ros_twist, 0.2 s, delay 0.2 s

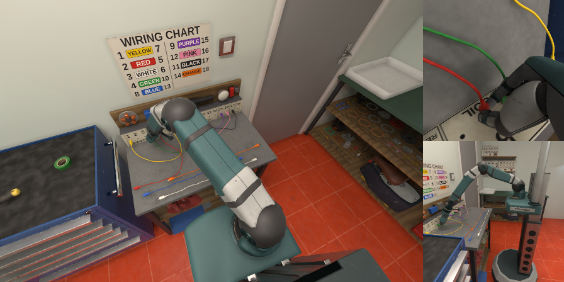R 704 244 53, 69 -35 -63, -7 84 -54, 0, tips 16 38 123, 17 58 125, 7 45 63. Base. Camera 9 150 828, 57 -19 -80, -32 -95 0

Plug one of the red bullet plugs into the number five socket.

twist: {linear: {x: 0.031, y: 0.003, z: 0.001}, angular: {x: 0.00, y: 0.00, z: 0.00}}
gripper: {position: 0.000}
thumb: {thumb_x: 0.000, thumb_y: 0.000, thumb_z: 0.000}
index: {index_x: 0.000, index_y: 0.000, index_z: 0.000}
middle: {middle_x: 0.000, middle_y: 0.000, middle_z: 0.000}
cmd_vel: {linear: {x: -0.001, y: 0.000}, angular: {z: 0.00}}
